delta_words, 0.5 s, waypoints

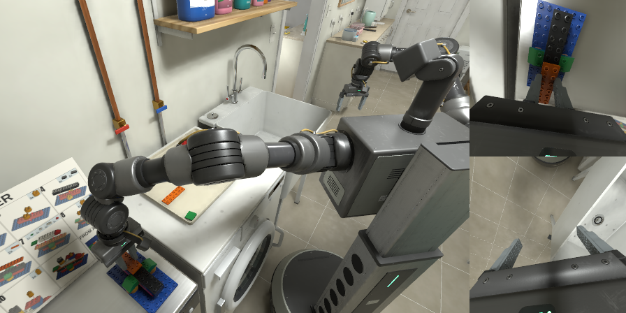R 608 591 1140, 0 100 0, -99 0 -15, 110. L -268 658 343, 0 100 0, -56 1 -83, 25. Base. Camera 733, 2 63 77, 100 -3 0

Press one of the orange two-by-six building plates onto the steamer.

R right 1 down 1 L down 5 away 1 close 25 B500500500
